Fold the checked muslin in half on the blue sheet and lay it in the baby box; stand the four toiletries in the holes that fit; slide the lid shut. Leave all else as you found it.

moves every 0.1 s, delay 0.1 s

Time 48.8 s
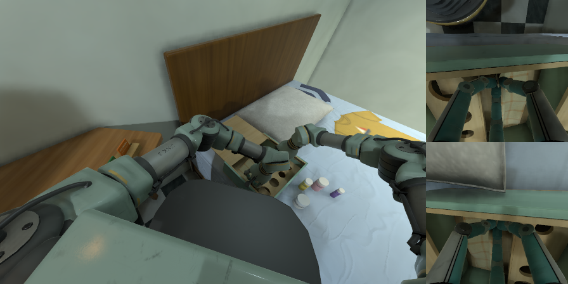C550 R584660355487598516514518403003t500488645i507505644m493504645e607564288 L545660325487598516408482535005t500512645i508495644m493495644e488576323

R499491499t500494501i508505502m492505501 L499491499t500506501i507496502m492496502
R500486498i503502501 L500485498
R501478497499500499500m499500500 L501478497499500500500
R501467497497500497500 L501468497497500498500
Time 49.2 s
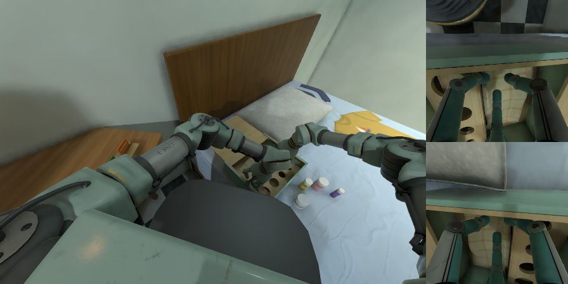C550 R584658355487598517514518403030t500477647i520512647m480512646e608563287 L545658325487598517408482535031t500524647i520489647m480489647e488574323

R500456498494500495500 L500458498493500495500
R498448499490500492500 L499449500490500492500
R497444500487500490500 L497445501488500490500
R497450501488500491500 L497451501489500491500
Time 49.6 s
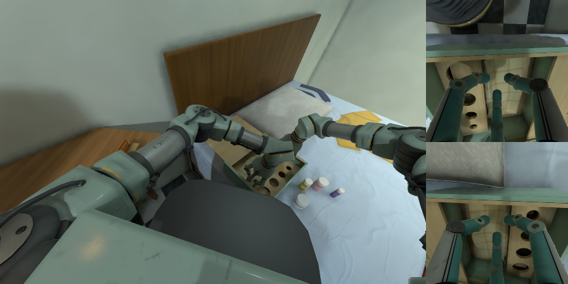C550 R584647355491599512515513402030t500477647i520512647m480511646e608554288 L546647324491599511407487535031t500523647i520488647m480489647e484568327

R498461500490500492500 L498461501491500493500
R499476500 L499476500494500496500
hold
R499494499
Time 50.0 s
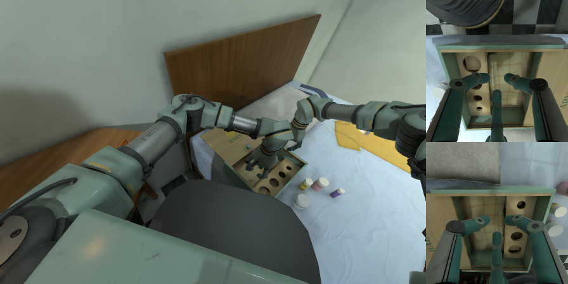C550 R584634355499600501515501401030t500477647i520512647m480511646e603545293 L546634324499600501407499536031t500523647i520489647m480489647e478562331

hold
hold
hold
R502500489500503498500t500496500i504502500m496502500 L492496498500501500500
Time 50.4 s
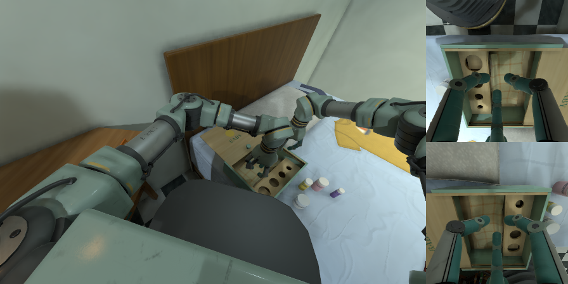C550 R584633355500600500515500401030t500477647i520512647m480511646e602544293 L546633324500600500407500536031t500523647i520489647m480489647e477562331

R505501476499507497500t500487500i511506500m489507500 L484493497500502500500
R511504455498512494500t500480500i518510500m483510500 L472488495500504500500
R516505438497517492500 L461484493500505499500
R519507425497520490500e536491468 L454481492500507499500
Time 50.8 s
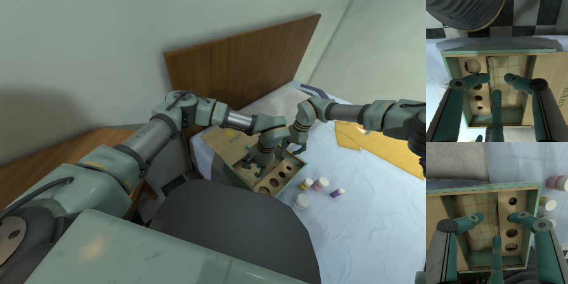C550 R586634347504600498508498400059t500461647i532519647m468518647e606542291 L541631323500600500408500538031t500523647i520488647m480489647e474561332

R521508419496523489500e539501463 L450480491500507500500
R520511418496524488500m498501500e536508464 L450481491500508500500
R520516420496524488500e532518466 L452482492500508500500
R517521432497518491500e527522469 L457483493500507500500
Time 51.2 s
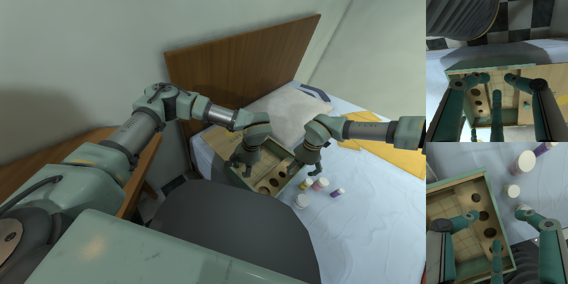C550 R593637323514599493484495401071t500456647i538522647m462522646e618540280 L527625321501600500411500545031t500523647i520488647m480489647e461557336

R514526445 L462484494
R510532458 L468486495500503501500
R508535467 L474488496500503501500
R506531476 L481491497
